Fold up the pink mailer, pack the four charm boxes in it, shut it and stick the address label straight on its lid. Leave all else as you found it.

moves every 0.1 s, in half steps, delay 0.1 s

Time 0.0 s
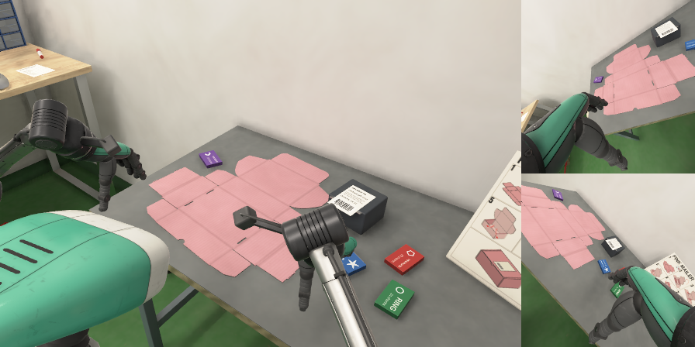C534 R523627361500600501538500593096t515488623i521606624m504606625r487607622l472604602e536616265 L429619412500600501462500408096t515512623i521394624m504394625r487393622l472396602e353621407

hold
R499496498 L499496498
R498486496e501490497 L498486496e498488495
R498476496502500499500e500478496 L498474496502500499500e496476491
R498466496e500462491 L498464495e495466489
R498460495e498450490 L498460495e498464490
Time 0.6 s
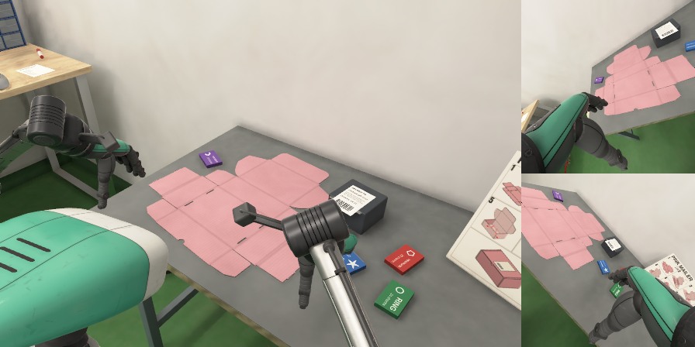C534 R522623361500600501538499593096t515488623i521606624m504606625r487607622l472604602e536612264 L429615412500600501462501408096t515512623i521394624m504394625r487393622l472396602e353617405

R498452496e495440489 L498452496e501458488
R499446498e492434488 L499446498e504456489
R500444500502500499500e491432489 L500444500502500499500e503454488
R500450500e492436488 L500450500e499456487
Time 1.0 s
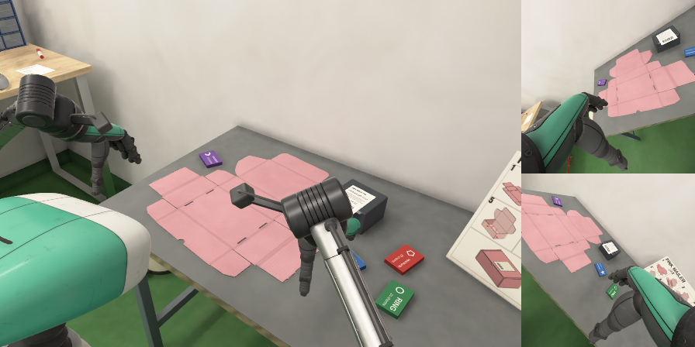C534 R522615360500600501538499593096t515488623i521606624m504606625r487607622l472604602e535602262 L429607411500600501462501408096t515512623i521394624m504394625r487393622l472396602e353610404

R499456498e495440489 L499456498e496458486
R499454498e493436490 L501454497e498454486
R500452500e491434489 L502454499e498452486
R500456500e491438491 L500458500e496456486
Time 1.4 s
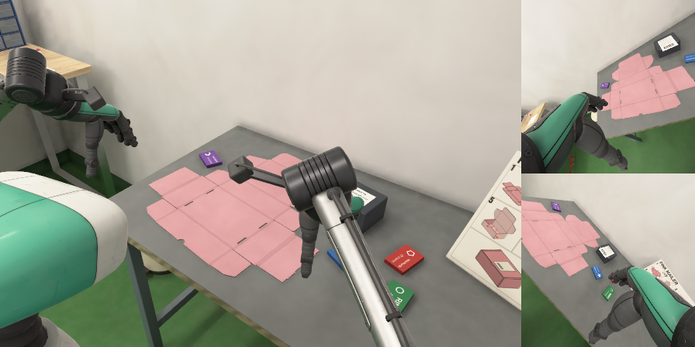C534 R522605360500600502538498593096t515488623i521606624m504606625r487607622l472604602e533589260 L429596411501600502462502408096t515512623i521394624m504394625r487393622l472396602e353601401

R500460500e494442492 L498460501e496460486
R500456500e494440492 L498456501e498458486
R500454500e492436493 L500452500e498454486
R500456500e492438493 L500456500e498456486
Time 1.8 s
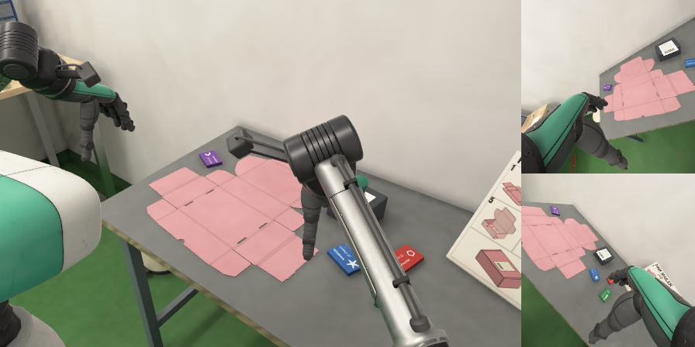C534 R522596360500600502538498593096t515488623i521606624m504606625r487607622l472604602e532576258 L429588411501600502462502408096t515512623i521394624m504394625r487393622l472396602e352592398

R500456500e493440494 L500456500e499456487
R500456500e493442494 L501458502e499458487
R500454500e493442494 L501456502500500500500e501458488
R500458500e494442496 L500460500e499460489
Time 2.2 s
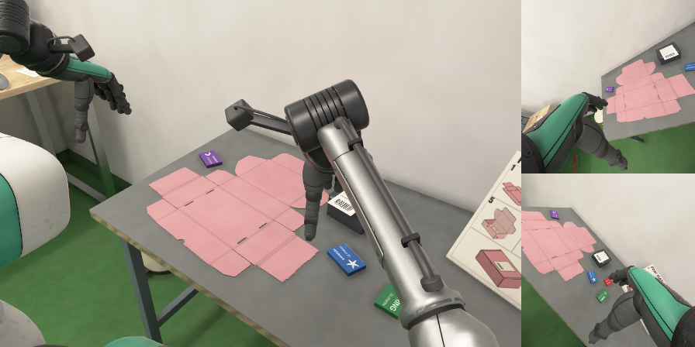C534 R522587360500600502538498593096t515488623i521606624m504606625r487607622l472604602e530564257 L429578411501600502462502408096t515512623i521394624m504394625r487393622l472396602e352583395

R501454502500500500500e494440496 L500454500e501456488
R501454502e494440496 L500454500e501456488
R500456500e494442496 L501456502e501458488
R500458500e494444496 L501456502e502458490
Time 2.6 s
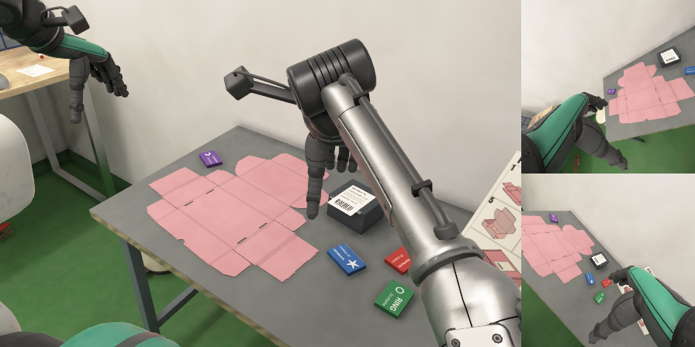C534 R522577360500600502538499593096t515488623i521606624m504606625r487607622l472604602e529552256 L429569411500600502462502408096t515512623i521394624m504394625r487393622l472396602e352574393

R501456502e495446498 L501456502500500500500e502458490
R501456502500500500500e496448500 L500458500e505460491
R500460500e497450499 L501460502e503464492
R500458500e497448499 L501458502500500500500e506462493
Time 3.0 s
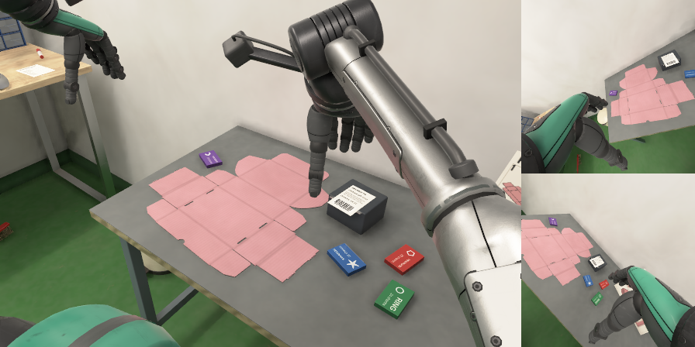C534 R522568360500600501538499593096t515488623i521606624m504606625r487607622l472604602e528538255 L429560411500600501462501408096t515512623i521394624m504394625r487393622l472396602e353564391

R501458502500500500500e497446499 L501458502e506462493
R501462502e498448501 L500462500e504466494
R501472502e500458500 L500472500498500501500e502474495
R501482502500500500500e501474502 L501482502e505488498
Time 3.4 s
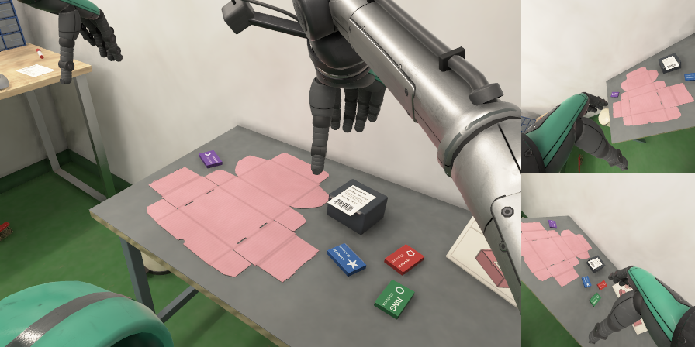C534 R522560361500600501538499593096t515488623i521606624m504606625r487607622l472604602e527528255 L429552412500600501462501408096t515512623i521394624m504394625r487393622l472396602e354557389

Re501490502 Le509502500
hold
hold
R499496498500500500500
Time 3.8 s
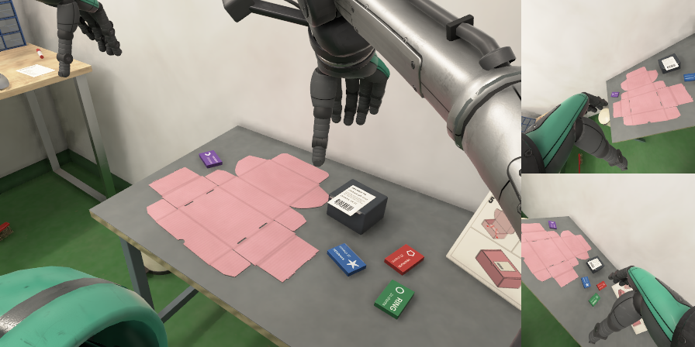C534 R523559361500600501538499593096t515488623i521606624m504606625r487607622l472604602e527526255 L429551412500600500462500408096t515512623i521394624m504394625r487393622l472396602e355558390

hold
hold
hold
B504503497
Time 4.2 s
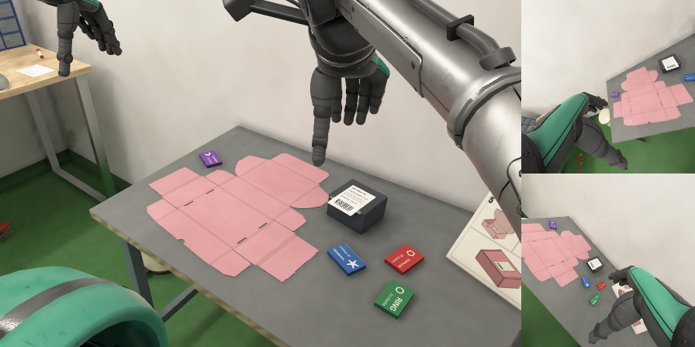C534 R523559361500600501538499593096t515488623i521606624m504606625r487607622l472604602e527527255 L429551412500600500462500408096t515512623i521394624m504394625r487393622l472396602e355557390

B509508493
B515513489
R496500511 B520517486
B526522481
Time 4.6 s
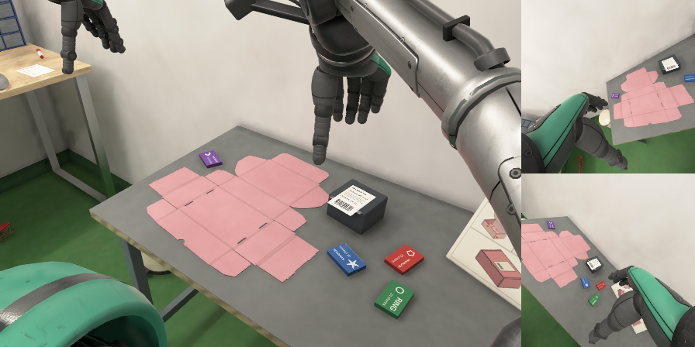C534 R523558363500600501540499592096t515488623i521606624m504606625r487607622l472604602e524527259 L430550416500600501460501408096t515512623i521394624m504394625r487393622l472396602e356557398

B531526477
B535529474
B539532472
B542535470
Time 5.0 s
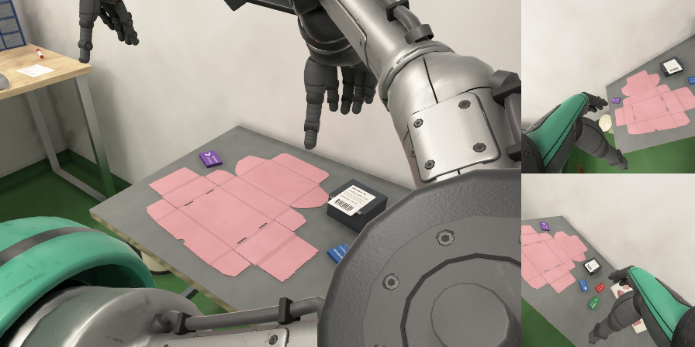C534 R522558371500600501545499589096t515488623i521606624m504606625r487607622l472604602e519526266 L433550429500600501455501411096t515512623i521394624m504394625r487393622l472396602e357557413

B545536468
B546537467
B546538466
B546538466
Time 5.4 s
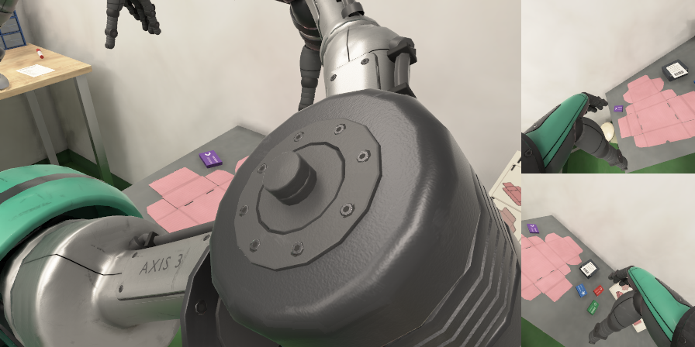C534 R523559385500600501553499584096t515488623i521606624m504606625r487607622l472604602e508526282 L440551452500600501446500416096t515512623i521394624m504394625r487393622l472396602e364557446

B545537467
B544536469
B541534471
B538531473
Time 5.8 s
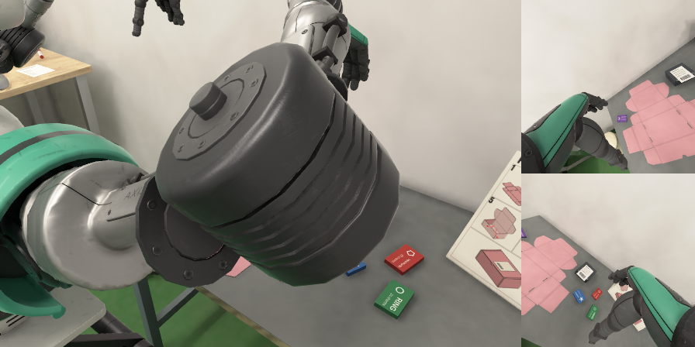C534 R524558398500600501561499579096t515488623i521606624m504606625r487607622l472604602e500526296 L448551472500600500439500421096t515512623i521394624m504394625r487393622l472396602e372557472

B533527476
B528524479
B523520482
B518515486
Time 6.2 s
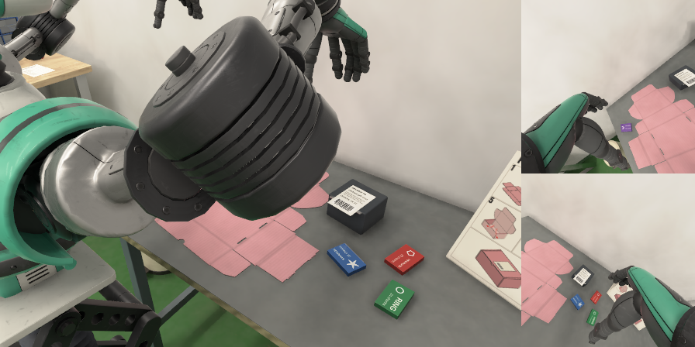C534 R526559406500600501566500576096t515488623i521606624m504606625r487607622l472604602e497526304 L454551485500600500434500425096t515512623i521394624m504394625r487393622l472396602e377557486

L499498496 B513510491
hold
hold
hold
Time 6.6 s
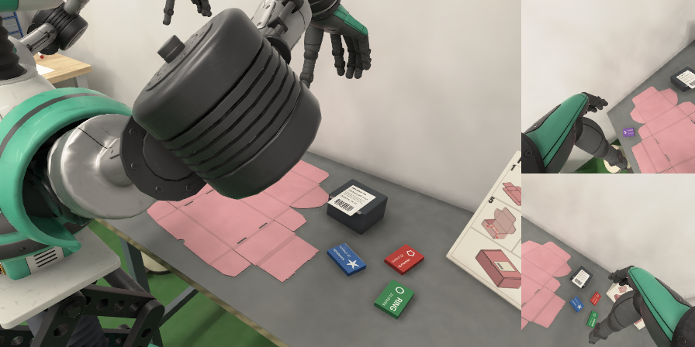C534 R528559410500600500568500574096t515488623i521606624m504606625r487607622l472604602e495526308 L458551490500600500432500427096t515512623i521394624m504394625r487393622l472396602e380557494

hold
hold
hold
hold
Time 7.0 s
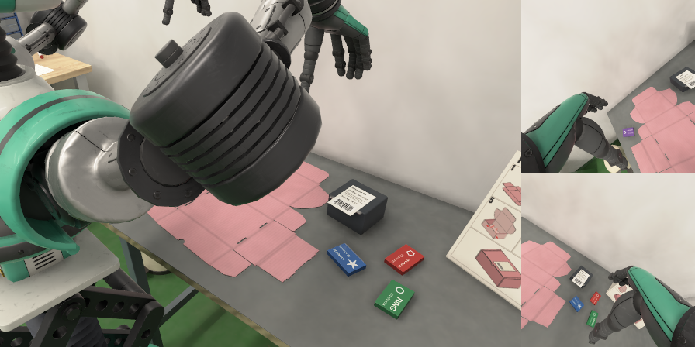C534 R527558409500600501568499574096t515488623i521606624m504606625r487607622l472604602e495526308 L458551489500600501432500427096t515512623i521394624m504394625r487393622l472396602e380557494

hold
hold
hold
E501511
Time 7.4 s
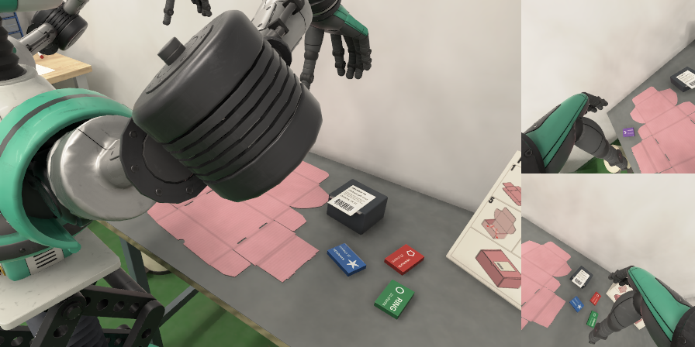C534 R528559409500600501568499574096t515488623i521606624m504606625r487607622l472604602e495526308 L458551489500600501432500427096t515512623i521394624m504394625r487393622l472396602e380557494

E502537
E503572
E504604
E505626
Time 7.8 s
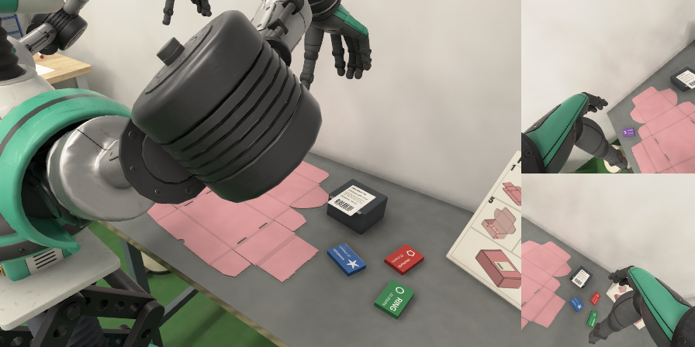C534 R527559409500600501568499574096t515488623i521606624m504606625r487607622l472604602e495526308 L458551489500600501432500427096t515512623i521394624m504394625r487393622l472396602e380557494

E506630
E506618
E504588
hold
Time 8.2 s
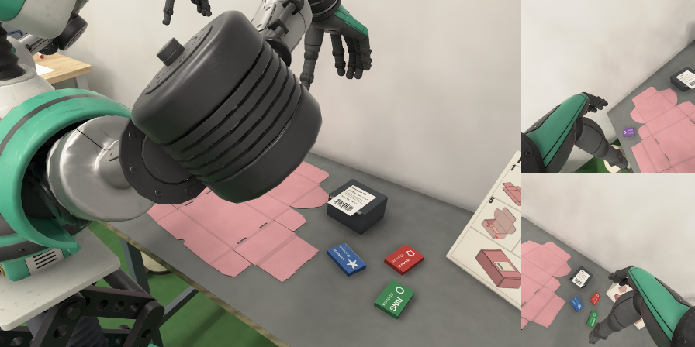C534 R527558409500600501568499574096t515488623i521606624m504606625r487607622l472604602e495526308 L458551489500600501432500427096t515512623i521394624m504394625r487393622l472396602e380557494

hold
hold
hold
hold
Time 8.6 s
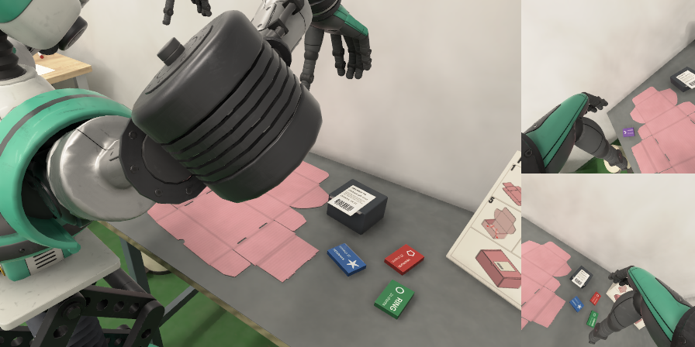C534 R527558409500600501568499574096t515488623i521606624m504606625r487607622l472604602e495526308 L458551489500600501432500427096t515512623i521394624m504394625r487393622l472396602e380557494

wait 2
R500500500
R502506496499498501500
R506516492497494503500
R512530483494490503500
R516544477493486504500
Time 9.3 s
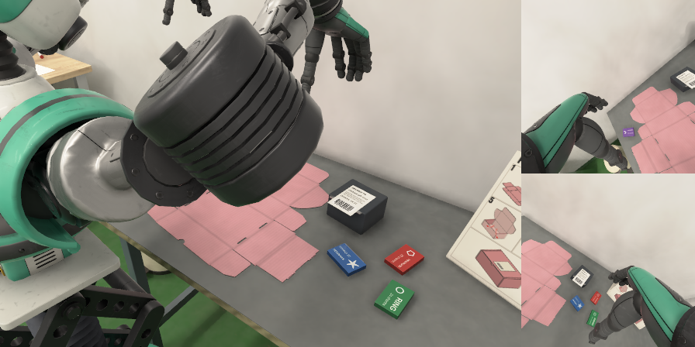C534 R528561408499600500566501575096t515488623i521606624m504606625r487607622l472604602e496529307 L458551489500600501432500427096t515512623i521394624m504394625r487393622l472396602e380557494

R518560472491480505500e526558484
R515574472490474507500e530572483
R511590471488468508500e532586484
R504602472488462508500e530598488
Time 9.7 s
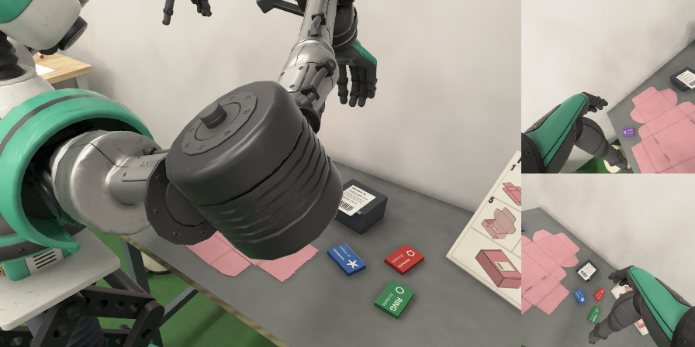C534 R531571403496600494556507583096t515488623i521606624m504606625r487607622l472604602e501538305 L458551489500600501432500427096t515512623i521394624m504394625r487393622l472396602e380557494

R492614477490458510500
R482620484493452510500
R468624492495446510500
R453622500498442510500e505626509
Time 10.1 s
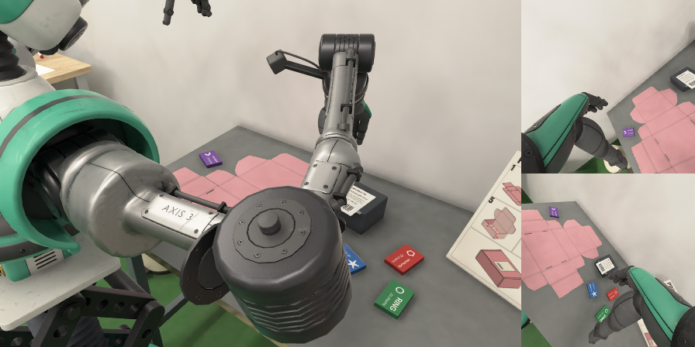C534 R530594398493599486529516594096t515488623i521606624m504606625r487607622l472604602e506560303 L458551489500600501432500427096t515512623i521394624m504394625r487393622l472396602e380558494

R440618509501440510500e498622518
R428610520505438509500e489620524
R420598528512438508500e480620532
R415584532517440506500e473612536
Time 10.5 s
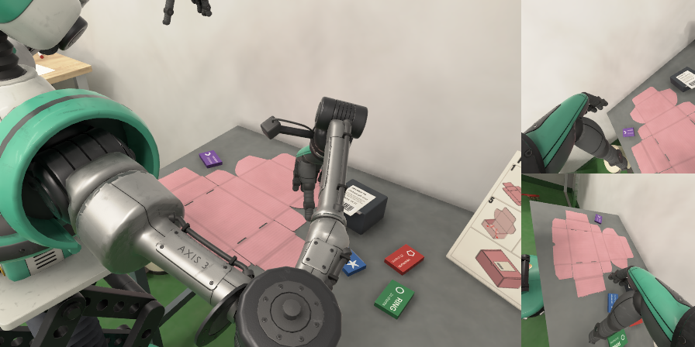C534 R519618400493598484487515598096t515488623i521606624m504606625r487607622l472604602e506585306 L458550489500600501432500427096t515512623i521394624m504394625r487393622l472396602e380557494

R414570536518444505500e469600537
R415556538520448504500e469586540
R419544537520454504500e469574537
R429532533518460502500e469562534
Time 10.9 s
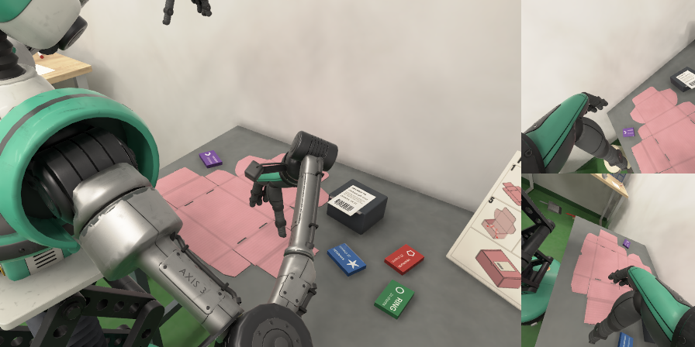C534 R502633407495600494449503586096t515488623i521606624m504606625r487607622l472604602e500606313 L458551489500600501432500427096t515512623i521394624m504394625r487393622l472396602e380557494

R441520528515468502500e473548530
R454512521513476502500e478536523
R470508514510484502500e484524515
R483504508506492500500
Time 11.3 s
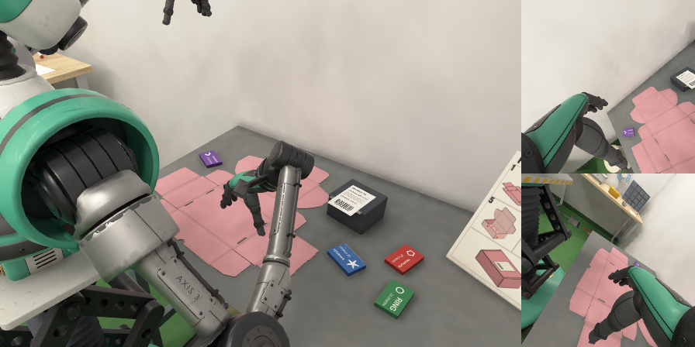C534 R490638414494600504430493571096t515488623i521606624m504606625r487607622l472604602e494616319 L458551489500600501432500427096t515512623i521394624m504394625r487393622l472396602e380557494

hold
hold
hold
hold
Li498500500m500512501r500507501l500501501
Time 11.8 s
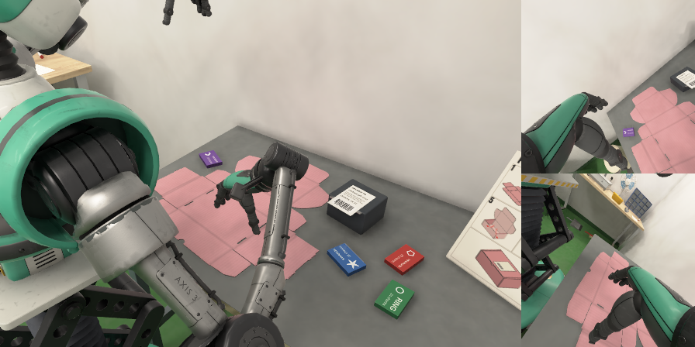C534 R488638415494600506428491569096t515488623i521606624m504606625r487607622l472604602e493618320 L458551489500600501432500427096t515512623i521394624m504394625r487393622l472396602e380557494

Li496500500m500543488r500533498l502518507
Li495500500m501558464r502561474l505549500
Lm502542455r502553453l507562474
Li498500500m502518467r504528453l505541454
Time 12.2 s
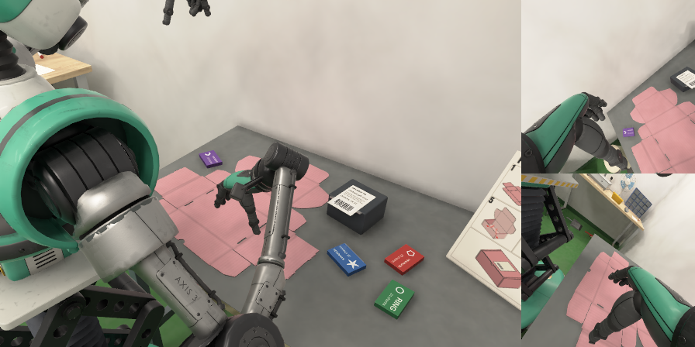C534 R488638415494600506428491569096t515488623i521606624m504606625r487607622l472604602e493618320 L458551489500600501432500427081t515512623i517394624m504439611r486432617l474420609e380557494

Lm501504486l503513460
Lm500502493l500500481
Lr500500495l501500494
Rm500499500 Lm500500497
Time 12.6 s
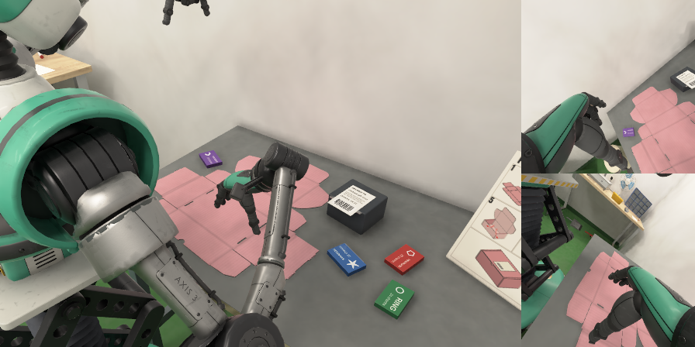C534 R488638415494600506428491569096t515488623i521606624m504606625r487607622l472604602e493618320 L458551489500600501432500427072t515512623i515395624m506456577r490460570l478461562e380557494

Ri498500500m500488501r500494501l500499500
Ri496500500m500457488r500467498l502482507
Ri495500500m502443464r502439474l505451500
Rm502458455r502446453l507438474
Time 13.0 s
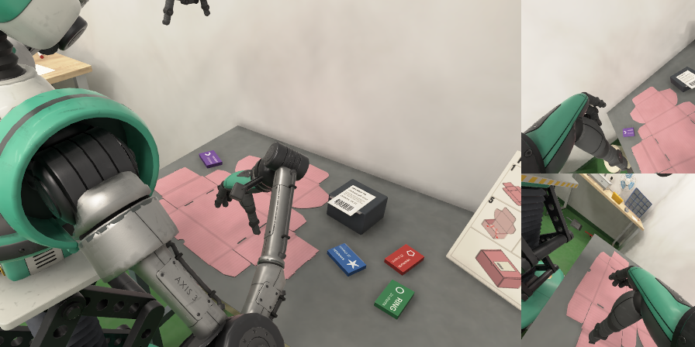C534 R488638415494600506428491569093t515488623i519606624m504587624r487594623l472599605e493618320 L458551489500600501432500427072t515512623i515394624m506456574r490460567l479461560e380557494

Ri498500500m502482467r504472453l505458454
Rl503485462
Rm500498493r500499492l500501483
Rr500500498l500501494
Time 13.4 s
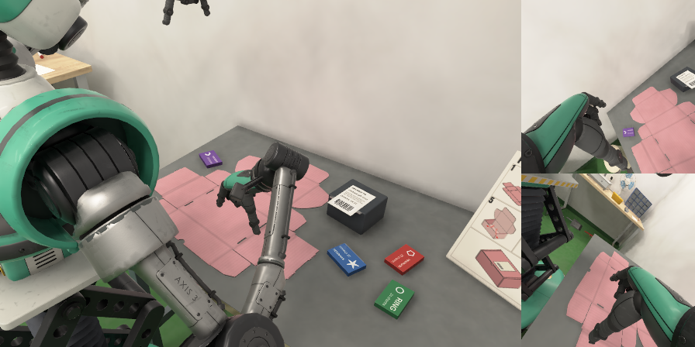C534 R488638415494600506428491569072t515488623i515605624m506544579r490540572l478538566e493618320 L458551489500600501432500427072t515512623i515394624m506456574r490460567l479461560e380557494

R500512500t500505501i500495501r500501496l501501496 L496510498500504500500t500495501i500504501
R500536500t500510502i500490502 L489532494500514500500t500490502i500510502e466516507
R499566499t500512501i500488501r500500497 L481554491499524499500t500488501i500511501
R499586499t500511499i500487495 L474570489500532497500t500489499i500513496
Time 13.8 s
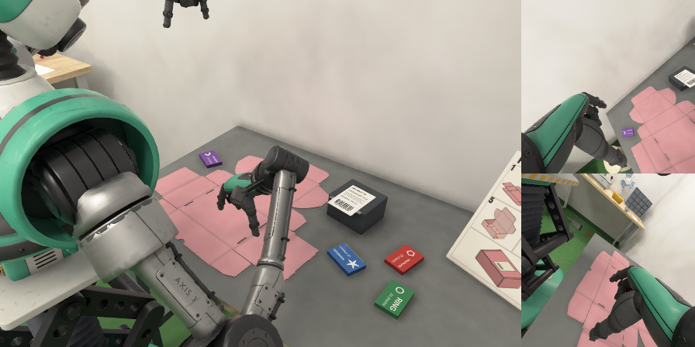C534 R488641415494600506428491569064t515493624i515600625m506543575r490540567l479539560e492618320 L457553489500600501429501429064t515507624i515400625m506456574r490460567l479461560e378559495

R499596499t500510494i500489491 L472580488500538497500t500490494i500511491
R499596499t499511488i500489484 L472584488499540499500t500489487i500512484
R499588499t501513488i500494495 L471584486497538497500t501488487i500507493r500500499
R499576499t501513498i501489498m500500498r500500498l500500499 L471582486497538497500t500487498i501510498m500500498r500500498l500499498
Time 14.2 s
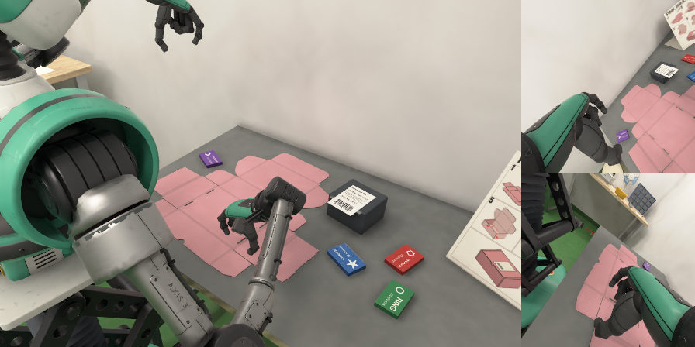C534 R488660415493600506428491569039t515509619i515582615m506543575r490540566l479539559e488621318 L452569487502600501414502449039t516491619i515418616m506456574r490460567l479461560e364570496

R500562500t500500496i500499495m500500499r500501500l500500501 L471582486500538497500t499499497i500501496m501500500r500500499l500499500
R500548500t499502496i500498498r500501500l500500501 L471582486500538497500t499497496i500503498m500500499
R500532500t500512493i501491498m500500498r500500498l500500498 L471584486499538499500t501489493i501510497m500500498r500499498l500500499
R499514499t500499496i500502498m500500501r500499500l501500500 L472584488497538497500t501502496i500498498m500500501r500500501l500501500
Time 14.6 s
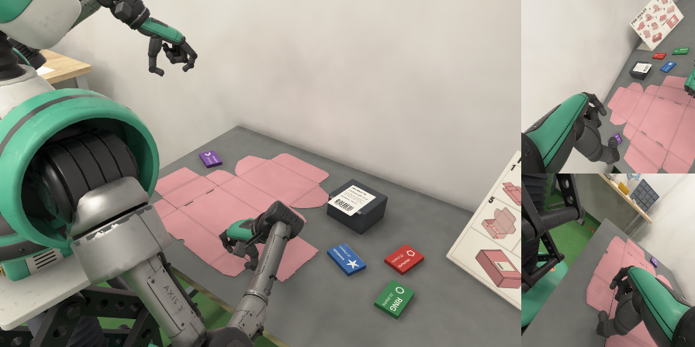C534 R488673415493600506428491569028t516516611i516576610m506543574r490541566l479539560e485624319 L446586484503600501404503474028t515483611i516424610m507456574r490460566l479460559e347578493

Rt500500501i500498498m501500500r500500499l500500499 L472584488497538497500t501498500i501503496m500501500r500500499l500500499
Rt500492499i499507498m500500501r500500502l500500501 L472584488499538496500t500507499i499493498m500500502r500500501l500500501
Rr500500501l500500501 L472584488500538497500t500504499
L472584488500538497500r500500501
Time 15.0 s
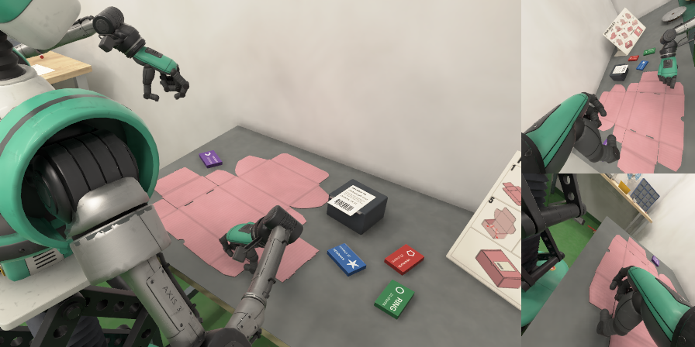C534 R488675415494600506428491569025t515519609i516574609m506543574r490540565l479539559e484624319 L441603481505600499400505500023t516480608i517427607m506457573r490460565l478461559e334579487

L471582489500538497500i500498500
L471582489500538497500
L472584488500538497500
L472584488499538499500
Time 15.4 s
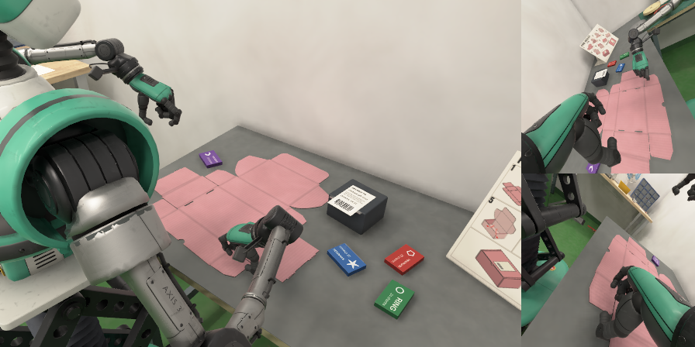C534 R488675415494600506428491569030t516516607i516578608m506543574r490540566l479539560e484624319 L435620479506600498404506527030t516484607i516422607m506456574r490460566l478461559e326578483

L472586488499538499500
L474590486500538497500e504518499
L475596488500536497500
L478602491501532499500
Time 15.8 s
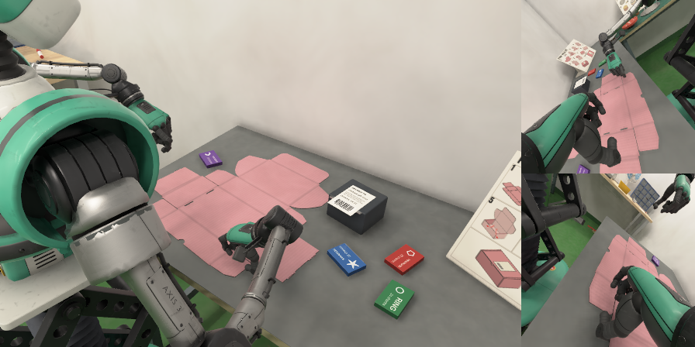C534 R488675415494600506428491569030t516516607i516578608m506543574r490540566l479539560e484624319 L430638476506600495415508551030t516484607i516422607m506456574r490460566l478461559e326581482

L481606491501526499500
L486602494501518499500
L490594495501512499500
R500500500 L496580498
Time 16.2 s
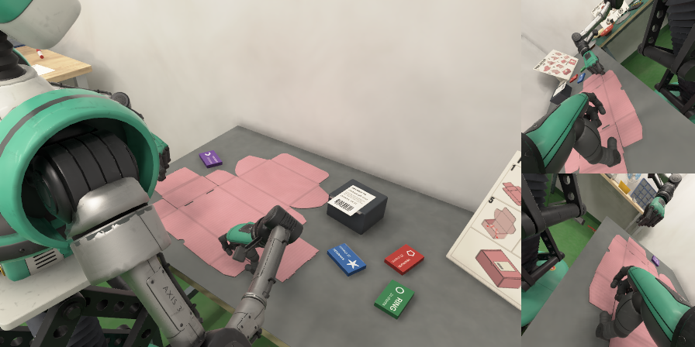C534 R488675415494600506428491569030t516516607i516578608m506543574r490540566l479539560e484624319 L426659474506600494426509567030t516484607i516422607m506456574r490460566l478461559e329589481

L499566499500502500500
L500550500
L500534500
L500516500
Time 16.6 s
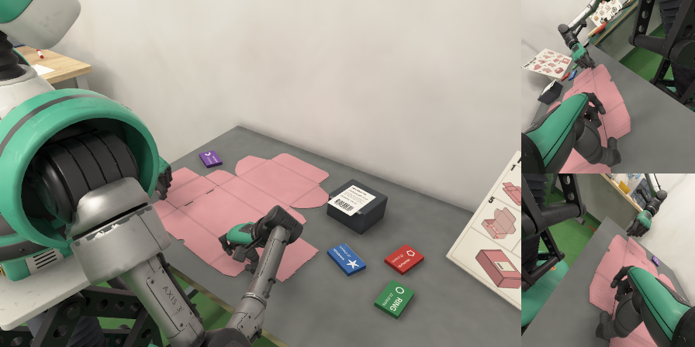C534 R488675415494600506428491569030t516516607i516578608m506543574r490540566l479539560e484624319 L425673474506600494428509569030t516484607i516422607m506456574r490460566l478461559e332596480

hold
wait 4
L500498500
hold
hold
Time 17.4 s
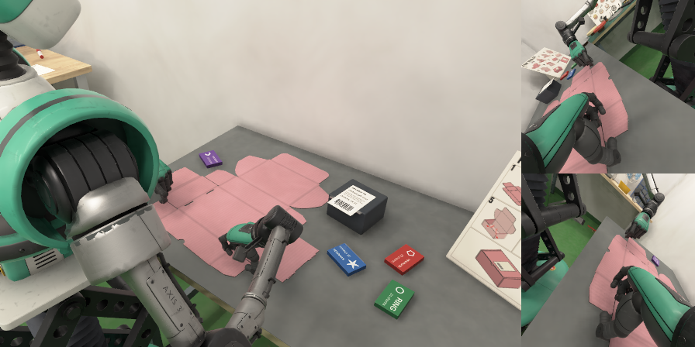C534 R488675415494600506428491569030t516516607i516578608m506543574r490540566l479539560e484624319 L425675474506600494428509568030t516484607i516422607m506456574r490460566l478461559e332597480

hold
R500502500 L500502500
R500506500 L500506500
R500510500 L500510500
R500512500 L500512500
R500512500 L499512501
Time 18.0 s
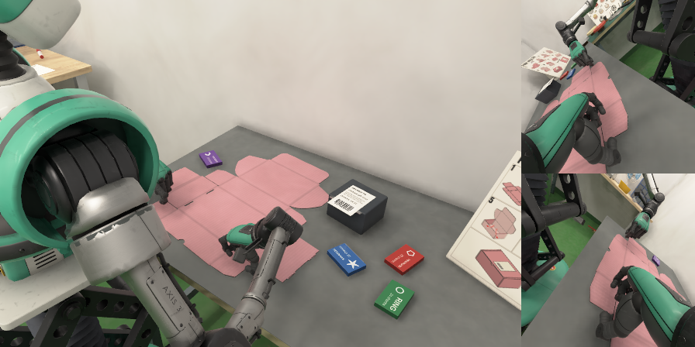C534 R488676415494600506428491569030t516516607i516578608m506543574r490540566l479539560e484624319 L425676474506600494428509569030t516484607i516422607m506456574r490460566l478461559e332598479

R500512500 L500512500
R500512500 L500512500
R500512500 L500512500
R500510500 L500512500
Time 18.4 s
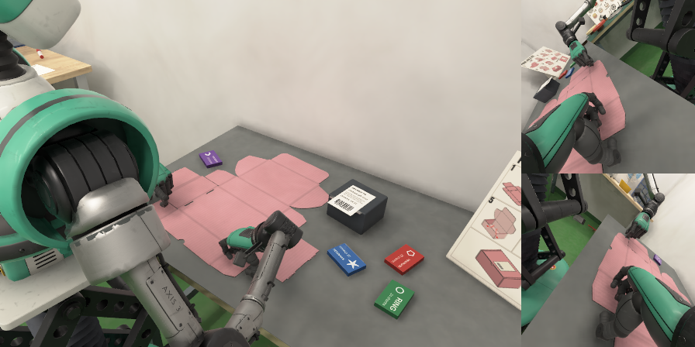C534 R488679415494600506428491569030t516516607i516578608m506543574r490540566l479539560e483625319 L425679474506600494428509568030t516484607i516422607m506456574r490460566l478461559e333599479

R500510500 L500512500
R500512500 L500512500
R500500500 L500496500
Rt500499500
